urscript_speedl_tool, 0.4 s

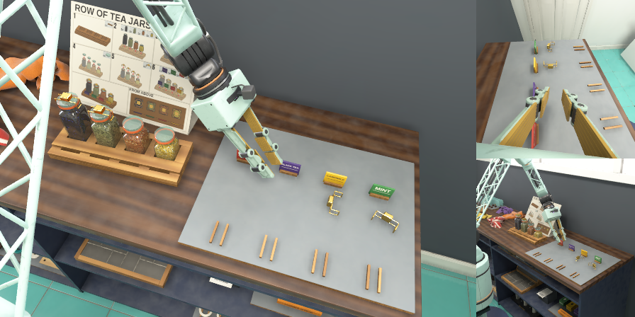R 106 723 558, 57 77 -28, -50 5 -87, 36. Base. Camera 1656, 3 78 62, 100 -4 0

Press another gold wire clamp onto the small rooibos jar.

speedl(in_tool([0.130, -0.038, 0.182, 0.16, 0.17, -0.35]), a=5)
rq_move(203)
set_base([0.000, 0.000, 0.000])
